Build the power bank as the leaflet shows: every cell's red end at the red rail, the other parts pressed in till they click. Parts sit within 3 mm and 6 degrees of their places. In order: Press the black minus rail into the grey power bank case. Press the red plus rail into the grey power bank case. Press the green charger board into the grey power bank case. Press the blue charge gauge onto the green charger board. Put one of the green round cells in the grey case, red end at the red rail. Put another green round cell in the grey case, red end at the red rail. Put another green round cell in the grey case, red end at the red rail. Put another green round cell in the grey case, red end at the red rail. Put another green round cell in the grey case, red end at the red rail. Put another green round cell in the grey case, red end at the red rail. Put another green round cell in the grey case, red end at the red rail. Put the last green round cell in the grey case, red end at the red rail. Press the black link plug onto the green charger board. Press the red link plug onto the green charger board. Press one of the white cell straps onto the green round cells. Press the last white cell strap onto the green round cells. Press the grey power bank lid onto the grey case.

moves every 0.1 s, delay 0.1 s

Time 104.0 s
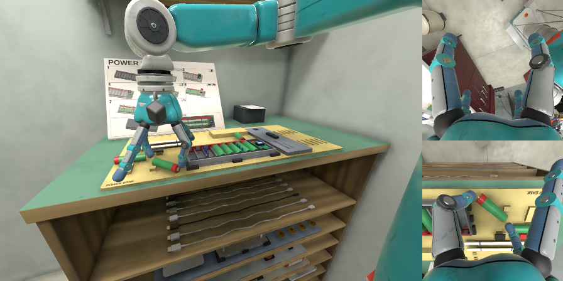C521 R477533323499600501411499546071t500458623i594500610m500542623r404500608e543467351 L397435240501600500574500567126t500573623i573500623m500427623r427500623e399416177 E459521

hold
Rt500504500i502500498m500496500
Rt500505500m500495500
Rt500505500
Rt500505500m500495500
Rt500505500m500495500
Rt500500499m500495500
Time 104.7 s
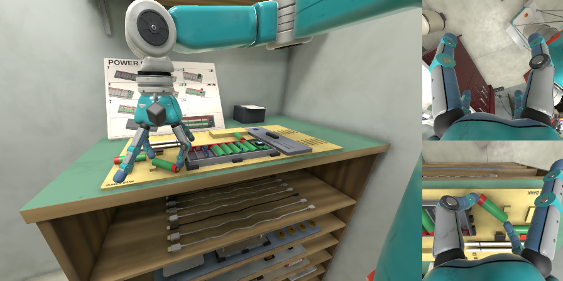C521 R477534323499600501411499546060t500464623i594500611m500537623r404500608e543467351 L397435240501600500574500567126t500573623i573500623m500427623r427500623e399416177 E459521

Rt500502500m500498500
Rt500506498i501500499m500493498r501500501
Rt500507499i499500501m500492498r503500503
Rt500507498i498500502m500492498r504500503
Rt500506499i498500502m500492499r505500504
Rt500505499i497500502m500491498r505500504
Rt500506499i496500503m500490498r505500504
Rt500507498i496500503m500489497r506500504
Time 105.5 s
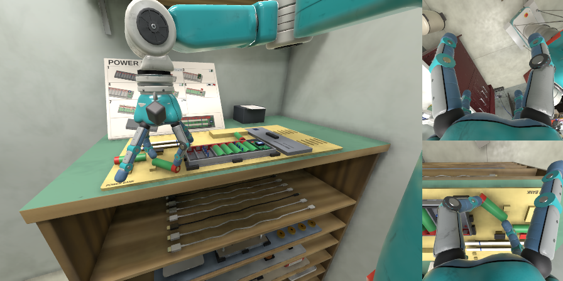C521 R477533323499600501411499546050t500469622i591500613m500533622r409500613e543467351 L397436240501600500574500567126t500573623i573500623m500427623r427500623e399416177 E459521

Ri494500504m500488497r506500504
R501498499500499500500r506500504
R501492499r506500503
R501484500500498500500i497500502r506500503
R503478502500492500500i496500502r506500503
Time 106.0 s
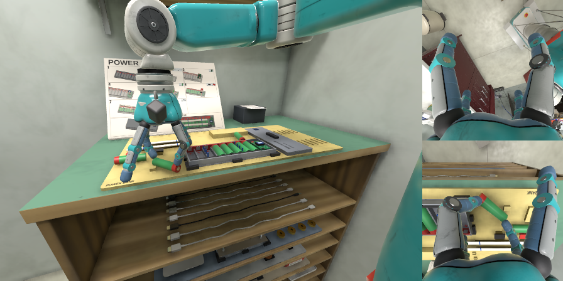C521 R477532323499600501411499545050t500469622i584500618m500532623r417500618e543466351 L397436240501600500574500567126t500573623i573500623m500427623r427500623e399416177 E459521

R506478503500484500500
R508484504500477500500i498500501r504500502
R511490506500471500500i497500501
R512495507500466500500
R513498507500463500500e515497501
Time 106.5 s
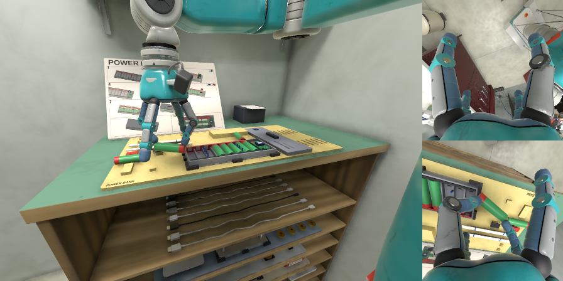C521 R480524325499600500401499513050t500469622i580500620m500532623r424500621e548462351 L397436240501600500574500567126t500573623i573500623m500427623r427500623e399416177 E459521

R514499508500460500500i497500501
R515498508500457500500
R516499509501456499500
R516499510501455500500
R515498509500455500500
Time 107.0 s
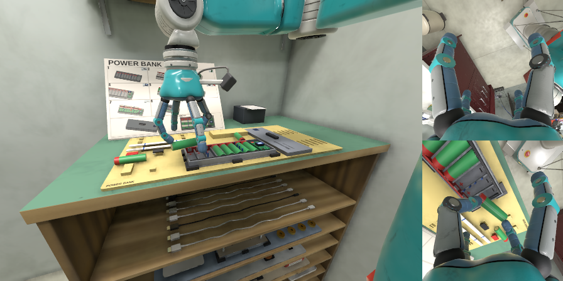C521 R488524330499600501420500440050t500469622i576500621m500532623r424500622e557462352 L397436240501600500574500567126t500573623i573500623m500427623r427500623e399416177 E459521

R515498508500456500500
R514499508500458500500e515496498
R514500508500461500500e515498498
R512502507500465500500e512500498
R511505506501469499500
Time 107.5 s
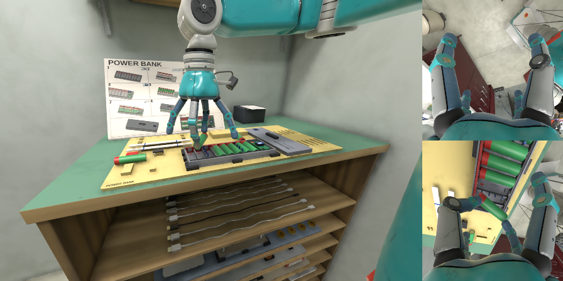C521 R496524335499600500488500401050t500469622i576500622m500532623r424500622e566462351 L397436240501600500574500567126t500573623i573500623m500427623r427500623e399416177 E459521

R509504505501474500500
R507503504500480500500
R505501502500489500500
hold
R500499499
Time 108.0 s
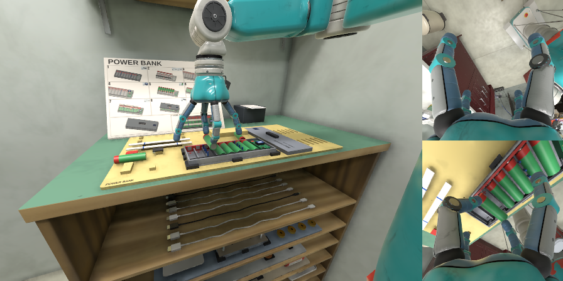C521 R500526338499600501530501405050t500469622i576500622m500532623r424500622e571462351 L397435240501600500574500567126t500573623i573500623m500427623r427500623e399416177 E459521

R500499499500500500500
hold
R500503498
R499507497
R500510498
R501510499499500500500
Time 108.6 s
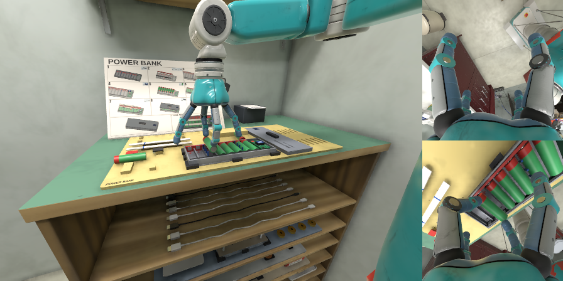C521 R500528338499600501530501405050t500469622i576500622m500532623r424500622e570463351 L397435240501600500574500567126t500573623i573500623m500427623r427500623e399416177 E459521

R500508499
R500506500
hold
R500500499t500507498
Rt500504499i505500498m500493498r495500498
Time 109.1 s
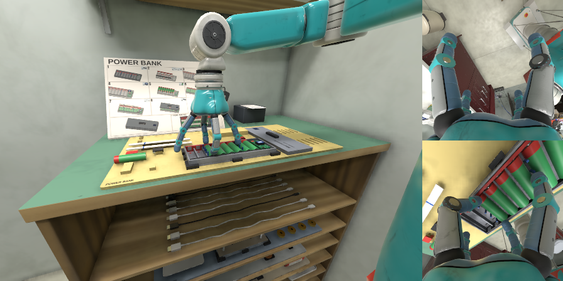C521 R500532338500600500530500405050t500469622i576500622m500532623r424500622e570466351 L397435240501600500574500567126t500573623i573500623m500427623r427500623e399416177 E459521

Rt500498500i514500492m500500499r488500494
Rt500494501i516500490m500505501r484500491
Rt500493501i514500491m500506501
Rt500493501i510500492r492500494
R501500500r494500495
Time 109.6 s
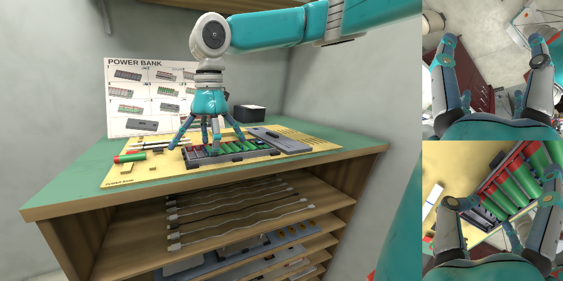C521 R500532337499600500530500405057t500464623i590500613m500535623r410500614e570466351 L397435240501600500574500567126t500573623i573500623m500427623r427500623e399416177 E459521

Rt500499500r495500496
Rt500501500i503500497
Ri503500497
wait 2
R498490499501502500500
R494483499501506500500t500496500m500504500
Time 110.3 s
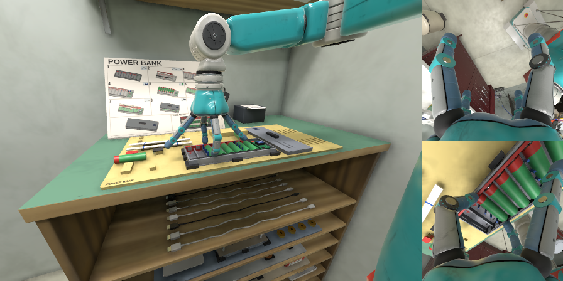C521 R500532338499600500530500405063t500462623i593500612m500538623r404500609e570466351 L397435240501600500574500567126t500573623i573500623m500427623r427500623e399416177 E459521

R486484497500514500500
R478489496500523500500m500504500
R470493495500530500500
R465497494500535500500
R461498494500539501500e459501499
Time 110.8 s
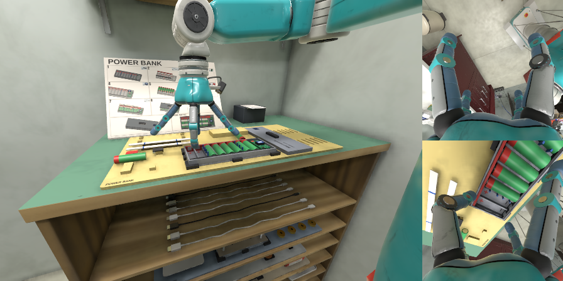C521 R490526336500600500498500400070t500458623i593500612m500542623r404500609e560465352 L397435240501600500574500567126t500573623i573500623m500427623r427500623e399416177 E459521

R459499494501541501500
R459499493501542501500
R461500493500541500500
R463500494500538500500
R467501494500535500500
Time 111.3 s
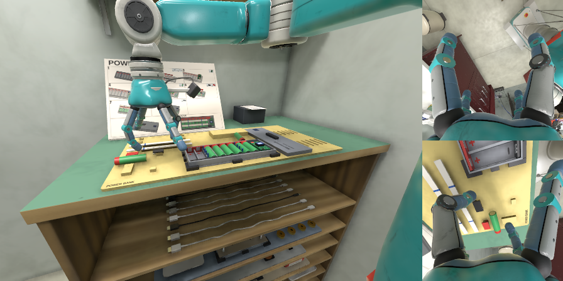C521 R468527332499600500429500429071t500458623i593500612m500542623r404500609e538467350 L397436240501600500574500567126t500573623i573500623m500427623r427500623e399416177 E459521

R474501495500528501500
R480500496500521501500e482499493
R489499498500512501500
hold
hold
